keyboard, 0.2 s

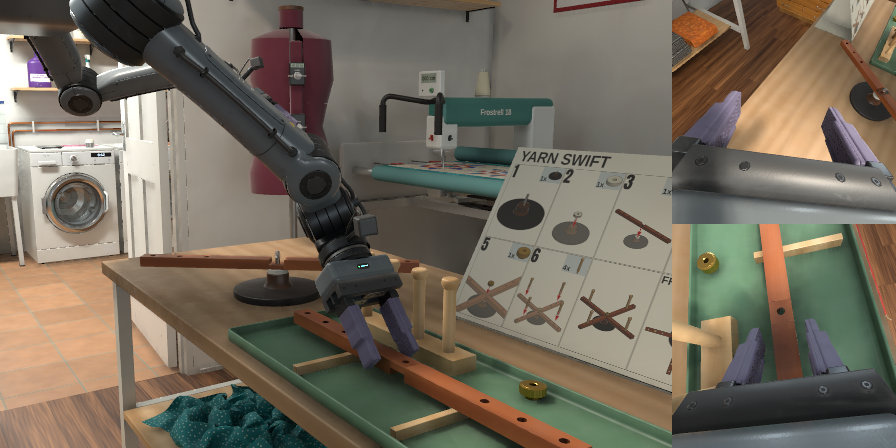R 64 295 795, 37 73 -58, -84 0 -54, 48. L -131 45 1568, 73 56 -39, -52 9 -85, 94. Base. Camera 331, 0 17 99, 100 0 0

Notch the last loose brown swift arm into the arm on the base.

R> x40
